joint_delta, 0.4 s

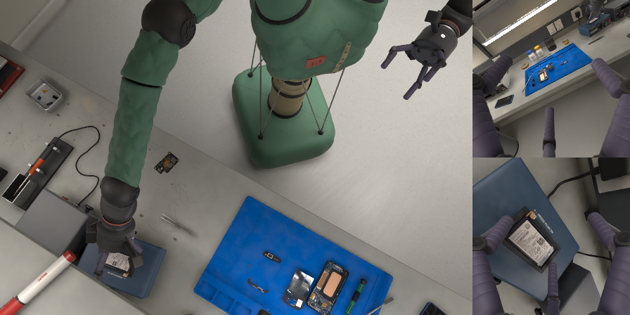R joints 45 45 12 56 -17 11 89, 625 -737 99, 55 -39 -74, 60 -43 67, 98. L joints 11 -7 43 127 108 62 7, 421 25 300, 56 -82 -9, -83 -56 3, 102. Torso joints 233. Camera 723 -457 1025, -30 9 -95, 26 97 1

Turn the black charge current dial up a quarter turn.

R507373649514394407543474
